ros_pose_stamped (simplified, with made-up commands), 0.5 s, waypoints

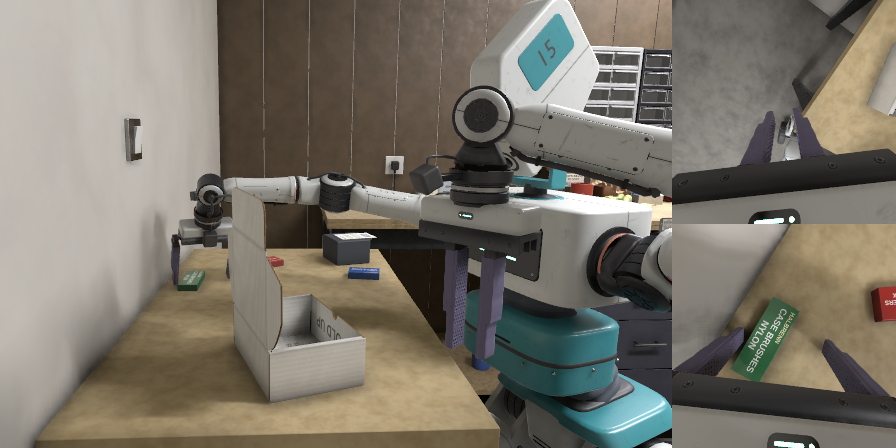R 590 -602 20, 3 -40 -91, -100 -7 0, 128. L 420 280 162, 0 0 -100, 34 -94 0, 30. Base. Camera 796 754 404, -39 -90 -18, -92 39 2
right_pose: {position: {x: 0.5897, y: -0.6025, z: 0.0199}, orientation: {x: 0.715, y: -0.668, z: 0.151, w: 0.140}}
right_gripper: {position: 0.1280}
left_pose: {position: {x: 0.4200, y: 0.2802, z: 0.1619}, orientation: {x: -0.985, y: -0.174, z: 0.000, w: 0.002}}
left_gripper: {position: 0.0297}
base: {forward: 0.0000, left: 0.0000, turn_left: 0.000}

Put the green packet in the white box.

right_pose: {position: {x: 0.5902, y: -0.6023, z: 0.0204}, orientation: {x: 0.712, y: -0.670, z: 0.153, w: 0.144}}
right_gripper: {position: 0.1250}
left_pose: {position: {x: 0.4195, y: 0.2805, z: 0.1621}, orientation: {x: -0.985, y: -0.174, z: 0.000, w: 0.002}}
